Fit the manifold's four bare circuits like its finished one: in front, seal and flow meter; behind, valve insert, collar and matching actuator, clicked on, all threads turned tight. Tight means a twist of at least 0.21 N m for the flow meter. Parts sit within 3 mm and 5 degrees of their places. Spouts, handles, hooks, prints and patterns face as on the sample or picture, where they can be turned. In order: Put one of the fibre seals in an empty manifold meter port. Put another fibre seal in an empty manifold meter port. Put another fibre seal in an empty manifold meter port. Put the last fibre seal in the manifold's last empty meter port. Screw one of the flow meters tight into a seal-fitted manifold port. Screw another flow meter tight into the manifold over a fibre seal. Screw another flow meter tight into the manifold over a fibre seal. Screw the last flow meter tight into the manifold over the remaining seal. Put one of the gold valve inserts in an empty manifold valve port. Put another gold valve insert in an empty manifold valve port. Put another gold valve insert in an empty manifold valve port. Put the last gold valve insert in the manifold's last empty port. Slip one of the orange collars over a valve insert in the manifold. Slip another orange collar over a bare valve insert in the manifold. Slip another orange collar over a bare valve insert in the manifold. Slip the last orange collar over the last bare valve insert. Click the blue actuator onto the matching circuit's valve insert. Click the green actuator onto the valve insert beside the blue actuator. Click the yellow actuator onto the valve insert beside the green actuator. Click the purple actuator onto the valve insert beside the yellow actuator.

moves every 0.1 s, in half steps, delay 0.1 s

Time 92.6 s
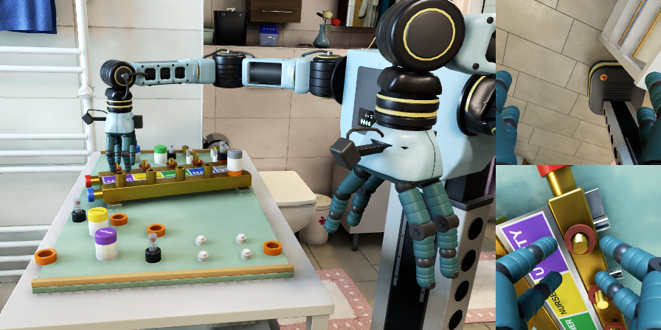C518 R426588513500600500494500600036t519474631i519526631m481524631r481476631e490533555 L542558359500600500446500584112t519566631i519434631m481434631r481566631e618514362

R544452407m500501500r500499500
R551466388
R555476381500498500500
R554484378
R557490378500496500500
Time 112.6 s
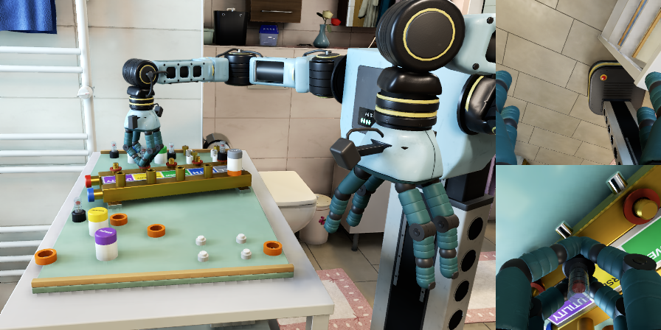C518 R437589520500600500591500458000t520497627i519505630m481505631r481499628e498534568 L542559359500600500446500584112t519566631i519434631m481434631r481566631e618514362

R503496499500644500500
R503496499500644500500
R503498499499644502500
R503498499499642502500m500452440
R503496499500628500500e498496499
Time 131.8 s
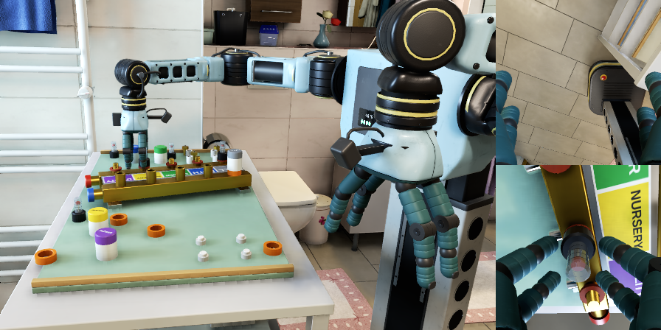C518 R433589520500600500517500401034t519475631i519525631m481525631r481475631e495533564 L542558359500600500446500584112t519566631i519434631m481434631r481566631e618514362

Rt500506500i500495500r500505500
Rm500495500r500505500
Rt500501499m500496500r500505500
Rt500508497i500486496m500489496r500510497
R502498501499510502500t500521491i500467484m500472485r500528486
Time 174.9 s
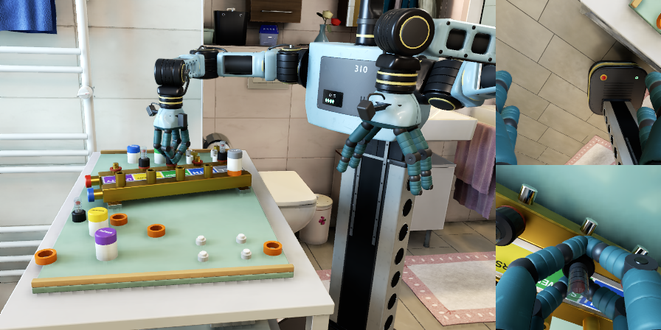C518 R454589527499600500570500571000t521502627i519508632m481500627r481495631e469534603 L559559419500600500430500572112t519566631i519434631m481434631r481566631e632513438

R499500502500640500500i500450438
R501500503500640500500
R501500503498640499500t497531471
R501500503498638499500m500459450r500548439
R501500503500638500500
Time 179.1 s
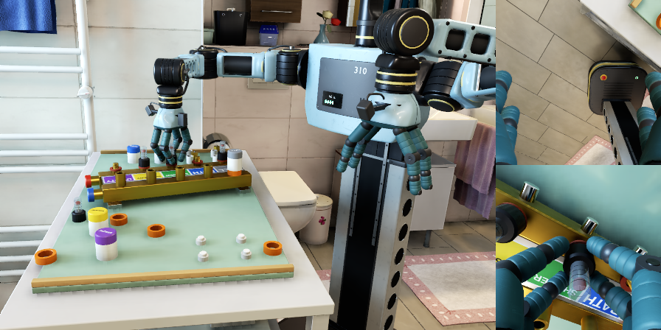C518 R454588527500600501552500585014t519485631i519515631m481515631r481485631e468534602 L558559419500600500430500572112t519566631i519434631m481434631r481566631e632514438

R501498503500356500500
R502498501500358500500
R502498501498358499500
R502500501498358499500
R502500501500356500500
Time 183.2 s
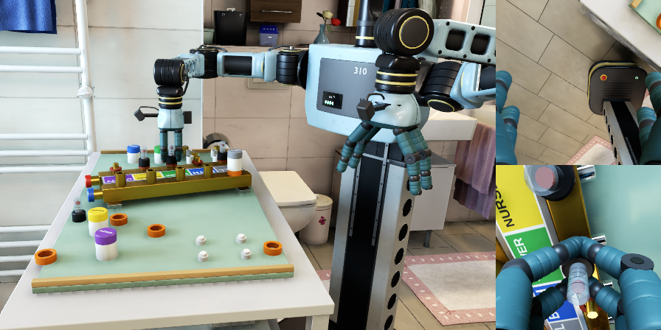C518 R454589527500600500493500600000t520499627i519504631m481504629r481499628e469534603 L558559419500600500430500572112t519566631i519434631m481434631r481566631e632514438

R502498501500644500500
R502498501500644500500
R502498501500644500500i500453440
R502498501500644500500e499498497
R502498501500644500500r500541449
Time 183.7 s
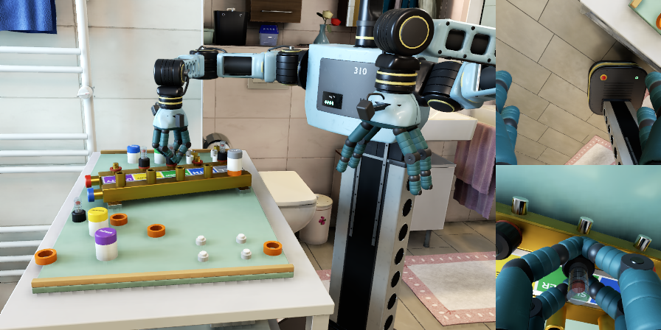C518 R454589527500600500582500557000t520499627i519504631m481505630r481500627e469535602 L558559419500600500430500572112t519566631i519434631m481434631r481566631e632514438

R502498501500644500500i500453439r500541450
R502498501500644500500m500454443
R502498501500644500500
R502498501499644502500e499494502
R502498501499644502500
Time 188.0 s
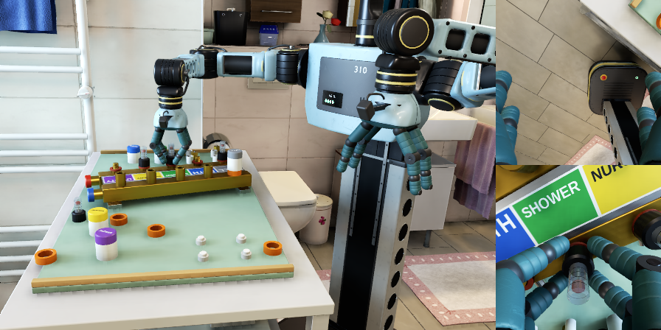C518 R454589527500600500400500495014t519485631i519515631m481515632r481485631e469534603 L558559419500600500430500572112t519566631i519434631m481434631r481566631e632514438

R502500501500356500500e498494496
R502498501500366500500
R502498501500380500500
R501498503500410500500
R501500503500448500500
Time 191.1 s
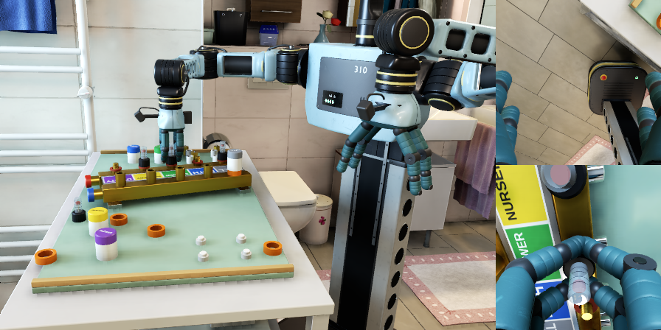C518 R454589527500600500483500599000t521501627i519505631m481504631r481499628e469534603 L558559419500600500430500572112t519566631i519434631m481434631r481566631e632514438

R501498503500644500500
R501498503500644500500i500453441
R501498503500644500500
R501498503500644500500e498494499
R502498504500644500500m500452439
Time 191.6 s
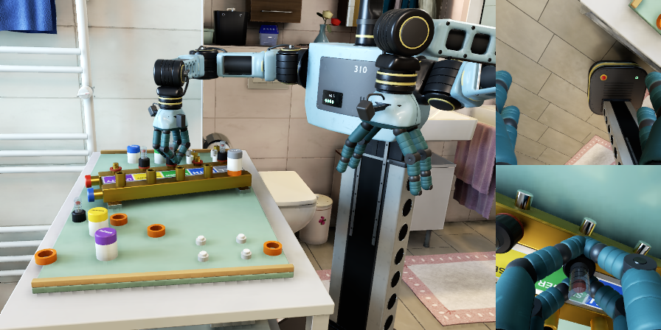C518 R454589527500600500576500565000t521501627i519506631m481505631r481499628e469535603 L558559419500600500430500572112t519566631i519434631m481434631r481566631e633514438

R503498502500646500500
R503498502500644500500r500542448
R503498502500644500500r500542449
R503498502500644500500m500451438
R503498502500644500500
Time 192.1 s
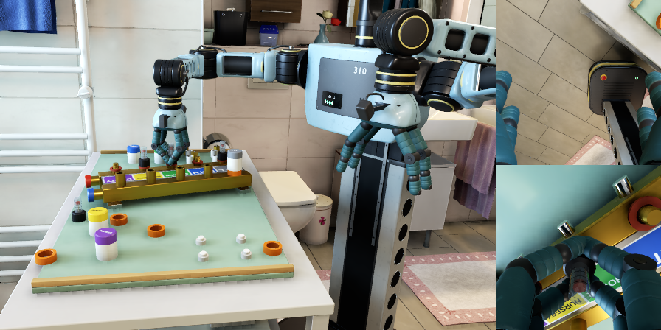C518 R454589527500600500594500467000t521501627i519506631m481506632r481499627e469534603 L558559419500600500430500572112t519566631i519434631m481434631r481566631e632514438

R503498502500642500500i500452440
R504498500500628500500
R504498500499608502500e499498497
R503498499499570502500
R503498499500536500500
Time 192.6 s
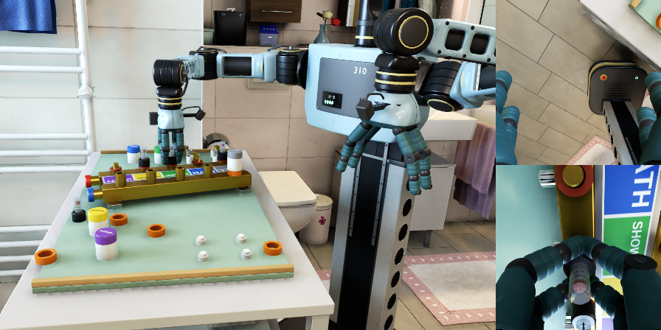C518 R454589527500600500527500404000t521501627i519507632m481506632r481499627e469535603 L558558419500600500430500572112t519566631i519434631m481434631r481566631e632514438

hold
R503498499500504500500
hold
hold
hold
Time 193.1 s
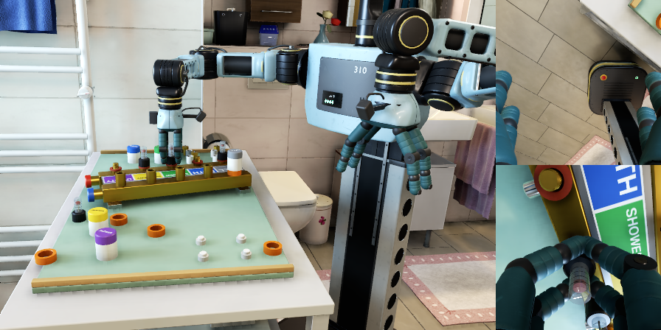C518 R454589528500600500510500401000t521501627i519507632m481506632r481499627e469534602 L558558419500600500430500572112t519566631i519434631m481434631r481566631e632514438

R503498499500498500500t498529475i500453447m500453445r500540456
R503498499500494500500t498514490i500467474m500467473r500525481
R503498499500474500500t499493501i500495495m500496495r500498500
R503498499499450502500t499485504i500508500m500508499r500486504
R503498499499416502500i500508500
R503498502500386500500t499488503i500509501m500510501r500486503
R502498504500368500500t498495501m500506501r500491502
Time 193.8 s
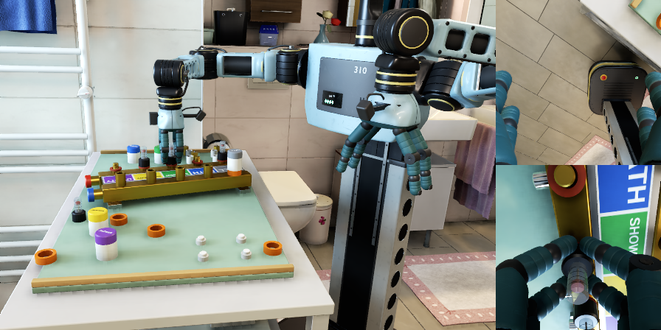C518 R454589527500600500534500406006t520489630i519511631m481510630r481491630e469535602 L558559419500600500430500572112t519566631i519434631m481434631r481566631e632514438

R501498503500360500500t499499500i500502500m500502500r500497500e499496497
R501500503500358500500
R502500501500356500500t500501500r500502500
R502500501500356500500
R502498501500356500500
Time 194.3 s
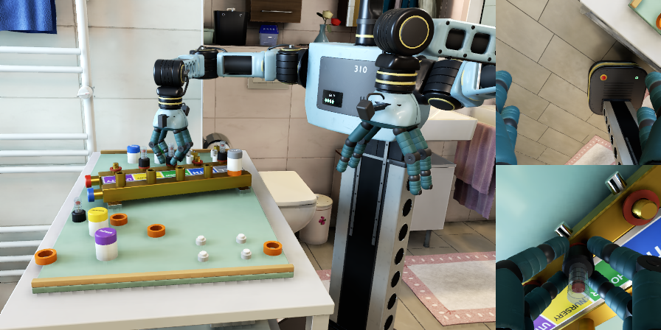C518 R454589527500600500597500477015t519485631i519516631m481515631r481484631e469534603 L558558419500600500430500572112t519566631i519434631m481434631r481566631e633513438

R502498501500356500500
R502498501500356500500e498492499
R502500501500356500500
R502498501500356500500
R502498501500356500500
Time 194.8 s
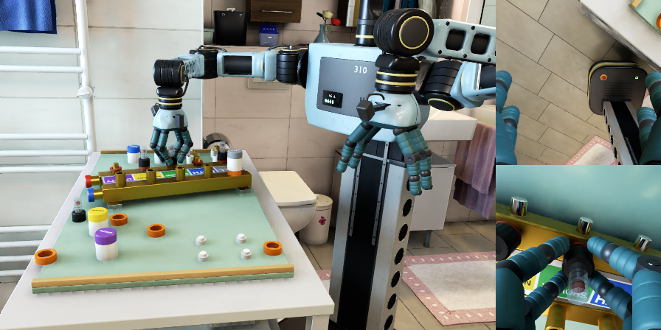C518 R454589527500600500569499572014t519485631i519516631m481515631r481485631e469534602 L558559419500600500430500572112t519566631i519434631m481434631r481566631e632514438

R501498503500356500500
R501500503498356499500
R501500503498356499500
R502500501498356499500
R502500501499356502500
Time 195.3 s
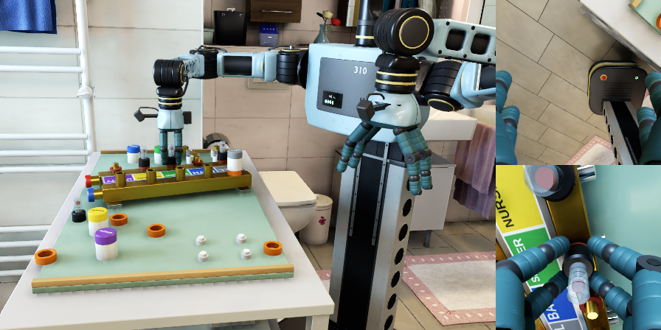C518 R454589527500600500473500596014t519485631i519516631m481515631r481485631e469534602 L558559419500600500430500572112t519566631i519434631m481434631r481566631e632514438

R502498501499356502500e499496497
R502498501500356500500
R502498501500358500500
R502500501500358500500
R501500503500356500500
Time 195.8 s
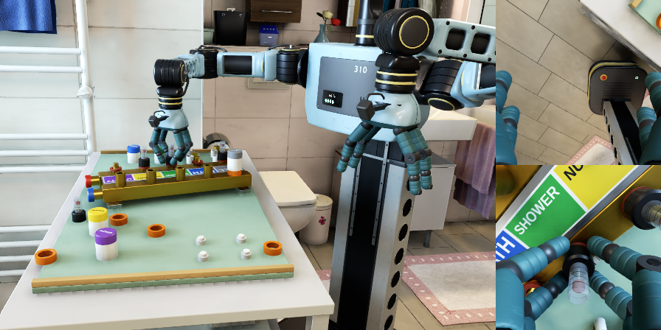C518 R454589527500600500403500525014t519485631i519516631m481515631r481485631e469534602 L558558419500600500430500572112t519566631i519434631m481434631r481566631e632514438

R501498503500356500500
R502498501500356500500e498494496
R502498501500358500500
R502498501500372500500
R501498503500394500500
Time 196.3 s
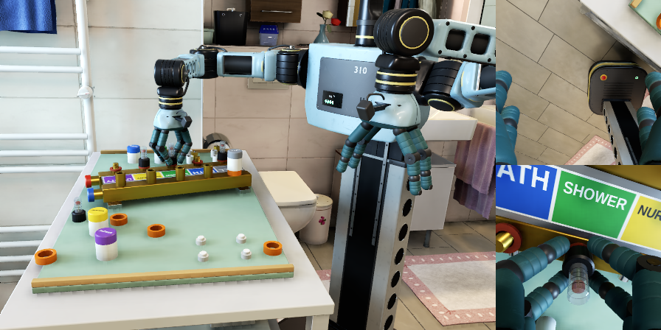C518 R454589527500600500429500430014t519485631i519516631m481515631r481485631e469534603 L558559419500600500430500572112t519566631i519434631m481434631r481566631e632514438

R501500503500430500500
hold
hold
hold
hold
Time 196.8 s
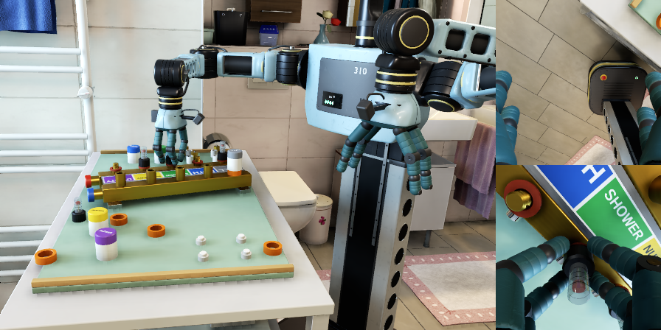C518 R454589527500600500471500404014t519485631i519516631m481515631r481485631e469534603 L558558419500600500430500572112t519566631i519434631m481434631r481566631e632514438

hold
R502498501t500505500i500495500m500496500r500506500
hold
Rt500505500i500495500m500496500r500506500
R502498501500504500500t500505500i500495500m500496500r500506500
R502498501500522500500t500503500i500495500m500496500r500506500
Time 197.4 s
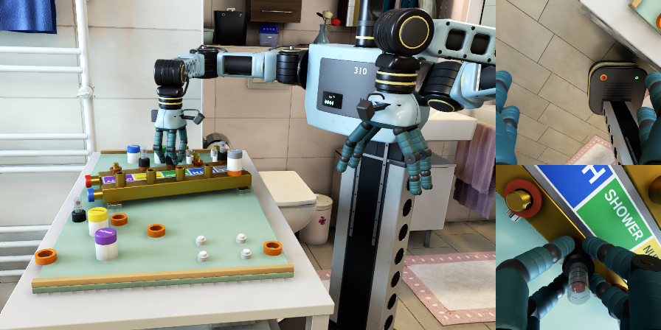C518 R454589527500600500471500404005t519490631i519511631m481512631r481490632e469534603 L558559419500600500430500572112t519566631i519434631m481434631r481566631e632514438

R502498501500548500500t500499500i500495500m500501500r500501499
R502500501500582500500t500508496i500488494m500488495r500513493
R502500501500612500500t500524485i500466476m500466477r500535474
R502498501500632500500t500536471i500455451m500453453r500547450
R502496501500640500500t499534470i500457446m500456448r500544445e499496497
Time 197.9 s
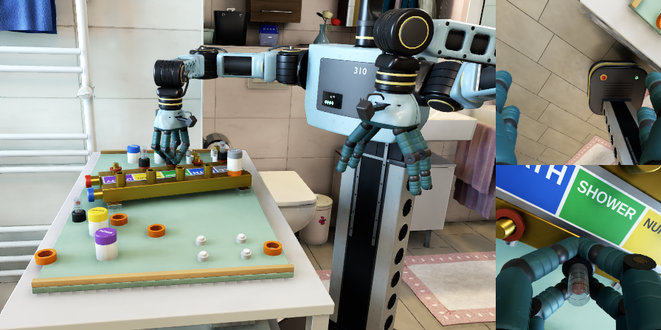C518 R454590527500600500429500430000t520497628i519503629m481504628r481499629e469534603 L558559419500600500430500572112t519566631i519434631m481434631r481566631e632514438

R502494501500644500500
R502494501500644500500t498532472
R502494501500644500500
R502496501500644500500
R502496501499644502500
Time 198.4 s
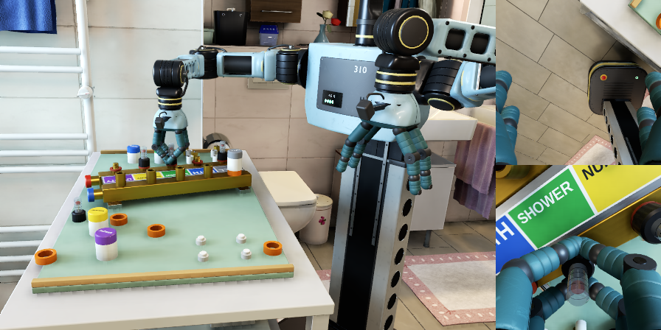C518 R454590527501600500403501525000t520498627i519504629m481504628r481498629e469534603 L558558419500600500430500572112t519566631i519434631m481434631r481566631e633514438

R502494501501644503500e498494496
R502494501502644501500
R502494501500644500500i500455445
R502494501500644500500
R502496501500644500500i500455444
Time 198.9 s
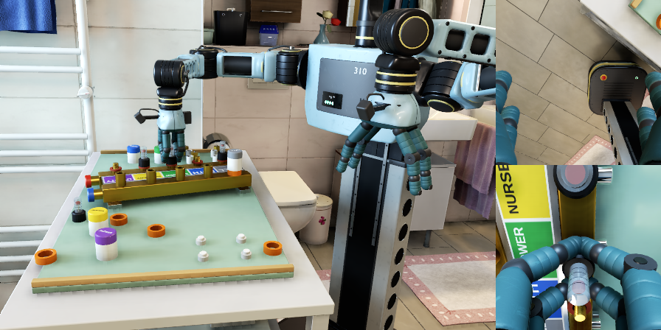C518 R454590527500600500473500596000t520498627i519505630m481504628r481498629e469534603 L558559419500600500430500572112t519566631i519434631m481434631r481566631e632514438

R502496501500644500500
R502494501500644500500
R502494501500644500500e499496497
R502496501500644500500
R502496501500644500500
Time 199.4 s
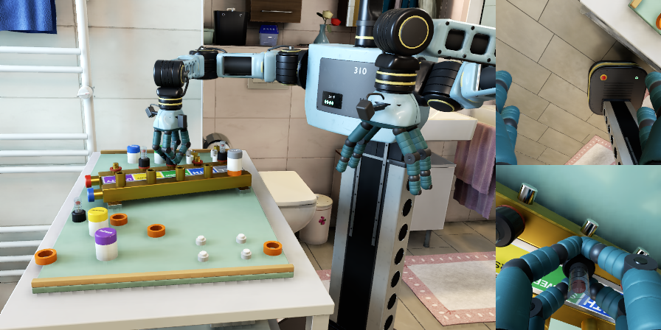C518 R454590527500600500569500572000t520498627i519505630m481504628r481498629e469535603 L558558419500600500430500572112t519566631i519434631m481434631r481566631e632514438

R503496502500644500500
R502494501500644500500
R502494501500644500500
R503494502500644500500e499498497
R503494502500644500500
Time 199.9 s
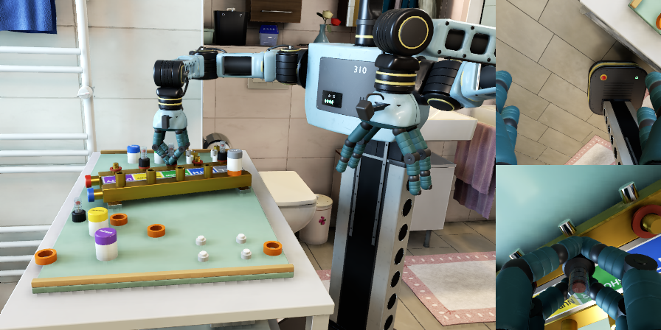C518 R454590527500600500597500477000t520498627i519505630m481504628r481498629e469535603 L558559419500600500430500572112t519566631i519434631m481434631r481566631e633514438

R503494502500644500500
R502494501500642500500
R501496503500630500500
R501496503500610500500e498494499
R501498505500572500500t498529475
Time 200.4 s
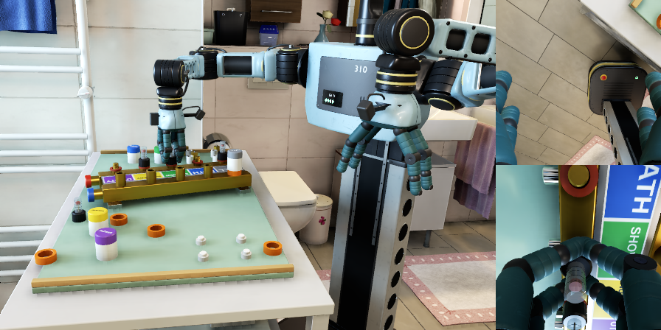C518 R454589527500600500534500406000t520500626i519505630m481505629r481498629e469535602 L559559419500600500430500572112t519566631i519434631m481434631r481566631e633513438

R501498505500538500500
Rr500544444
hold
Ri500454443
Rm500455447
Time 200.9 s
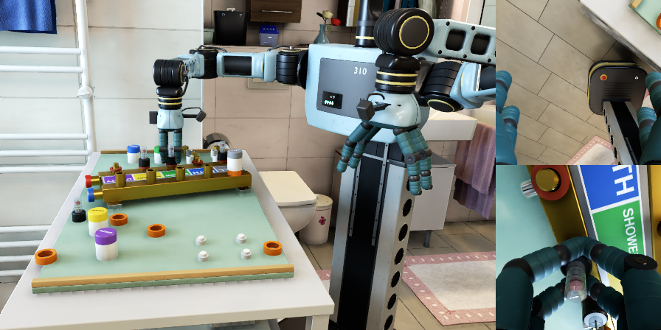C518 R454589527500600500511500401000t520500626i519506631m481505629r481499629e469534602 L558559419500600500430500572112t519566631i519434631m481434631r481566631e633514438

Rm500456448
Rt498524481i500456452m500459457r500540455
Rt499505496i500476481m500478484r500520483
R502498504500490500500t499482504i500508498m500509500r500488500
R502498504500478500500t499475506i500518500m500520502r500477502
R503498507502452501500t498475506
R503498507500424500500t499481504r500479503
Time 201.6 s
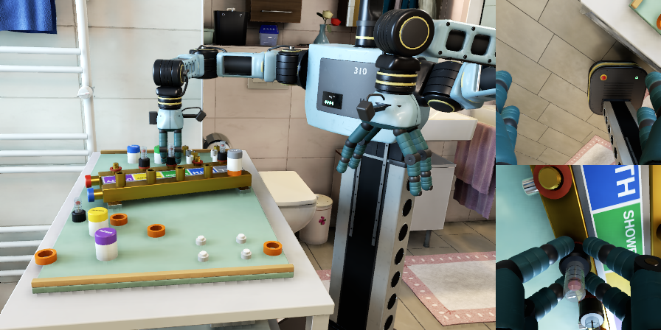C518 R454589527500600500518500402016t520483630i519515630m481515629r481487630e469534602 L558559419500600500430500572112t519566631i519434631m481434631r481566631e632514438

R501500503500416500500t499494501r500490501
R500500500500426500500t500499500i500503500r500497500
R498500499500448500500t500502499
R498500499
R496498495t500501500
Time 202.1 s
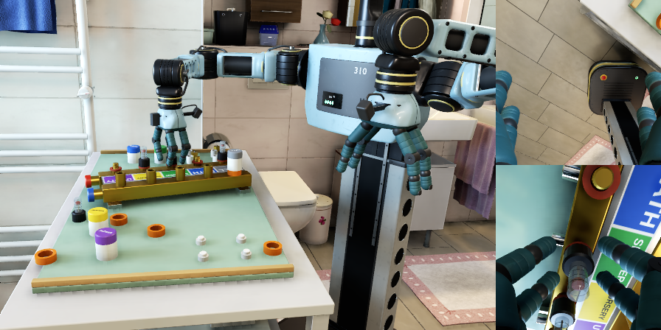C518 R454589527500600500562500422035t519474631i519525631m481525631r481474631e469534602 L558559419500600500430500572112t519566631i519434631m481434631r481566631e632514438

R491498492
R487498487
R482498487
R487498490
R492498493
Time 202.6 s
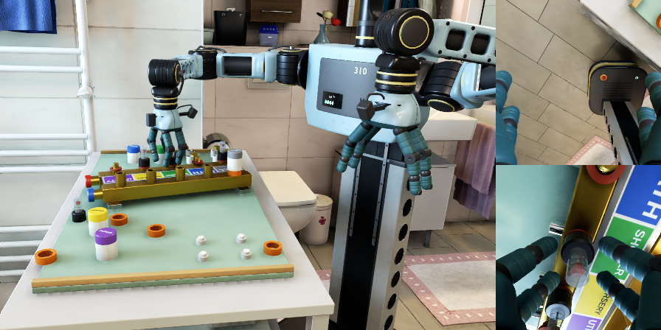C518 R451589525501600500564500424035t519474631i519525631m481525631r481474631e468534600 L558559419500600500430500572112t519566631i519434631m481434631r481566631e632514438

hold
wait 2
Rt500505500i500495500m500494500r500507500
Rm500491500r500510500
Rt500505500m500496500r500505500
Rt500505500i500495500m500496500r500505500
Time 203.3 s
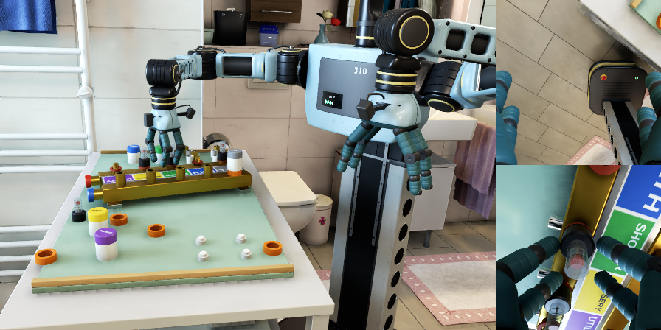C518 R450589524500600500564500423028t519478631i519522631m481521631r481479631e468534599 L558559419500600500430500572112t519566631i519434631m481434631r481566631e632514438

Rt500501500i500496500m500497500r500503500
Ri500496500
R501500503499510502500t500515494i500480492m500480492r500520491
R499500506499522502500t500528486i500463478m500464478r500536477
R498500508500530500500t500533481i500457469m500461471r500539470
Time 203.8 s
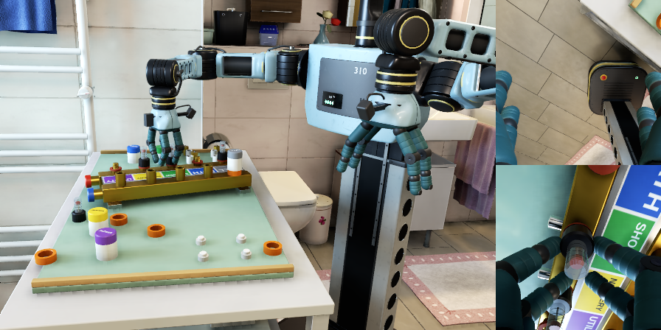C518 R450589524500600500562500422021t519481631i519518631m481509628r481492628e468534599 L558559419500600500430500572112t519566631i519434631m481434631r481566631e632514438

R498500508500536500500t500529485i500461474m500474481r500526481
R498500508500538500500t500527487i500462476m500476483r500524484
R500498507500538500500t501526488i500463478m500477485r500523485
R500498507500538500500t501525489i500464479m500478486r500522486
R499500506500538500500i500465479m500479486r500521486
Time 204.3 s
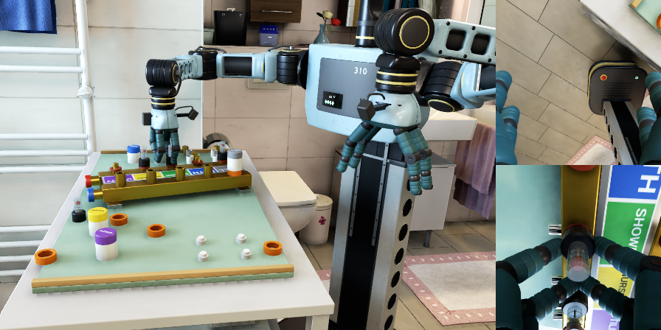C518 R450589525500600500541500409020t518482630i519518631m481505626r481495626e468535600 L559559419500600500430500572112t519566631i519434631m481434631r481566631e632514438

R500500507500538500500t501524489i500466480m500479487r500520487
R500500507500536500500t501523490i500467481m500480488r500519488
R499500506500526500500i499467482m500481489r500519489
R500500504t502522490i499468482m500482489r500518489
Rt502522491i499468483
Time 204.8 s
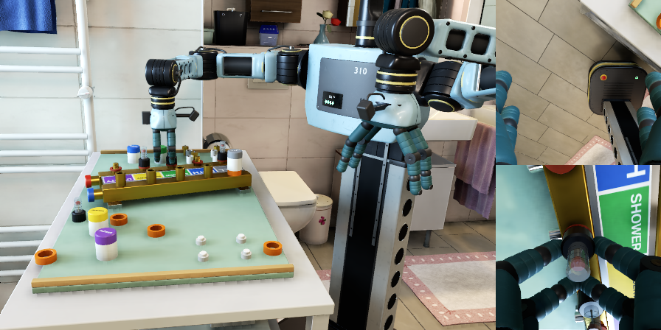C518 R449589526500600500520500402020t517482630i519518631m481506627r481495626e468535601 L559559419500600500430500572112t519566631i519434631m481434631r481566631e632514438

Rt502521491i499469483r500517489
Ri499469484m500483490r500517490
Ri499469483
Rt501511496i499483493m500491495r500509495
Rt500500501i500499500m500499500r500500499
Rt500498500i500502500m500502500r500498500
Rt500496500i500504500m500504500r500496500
R502492501t501494500i500505500m500511502r500489502
R502476501t502493500i500505500m500513503r500487503
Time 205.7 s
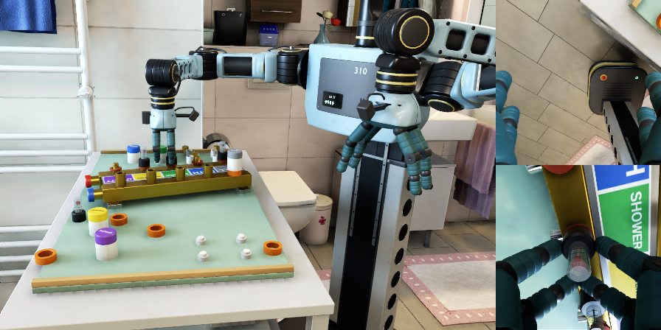C518 R449589527500600500518500402026t516479631i519522631m481508627r481493627e468535601 L558559419500600500430500572112t519566631i519434631m481434631r481566631e632514438

R502454501t502497500i500502500m500513503r500487503
R502436501t501500500m500509502r500491503e497478493
R502424504502486501500r500494502e500472493
R504422509502462501500m500503501r500496501
R506426513500438500500
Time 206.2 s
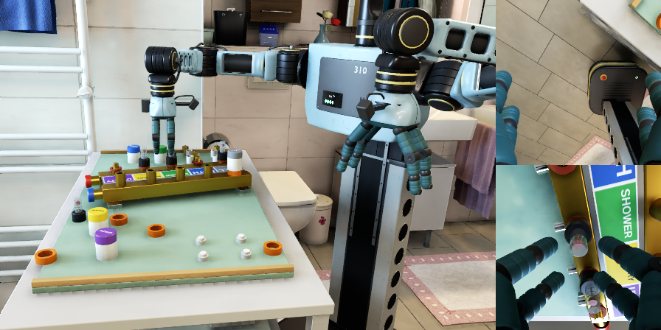C518 R449580527500600500520500402034t518475631i519525631m481523630r481478631e468532601 L558558419500600500430500572112t519566631i519434631m481434631r481566631e632514438

R507434516500420500500
R509442517500420500500m500501500
R507448516500436500500
R506460513500458500500
hold
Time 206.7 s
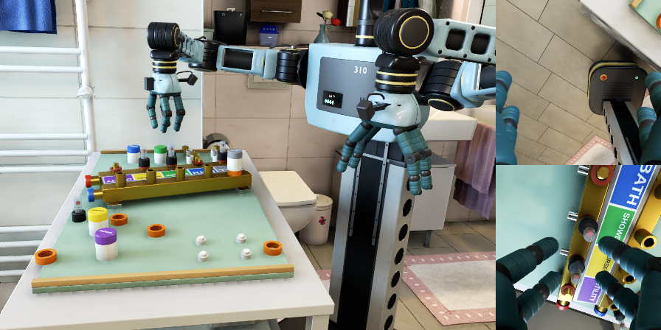C518 R450566529500600500564500423034t518475631i519525631m481524631r481476631e469528602 L558558419500600500430500572112t519566631i519434631m481434631r481566631e632514438

hold
hold
hold
L496496511
L490494524
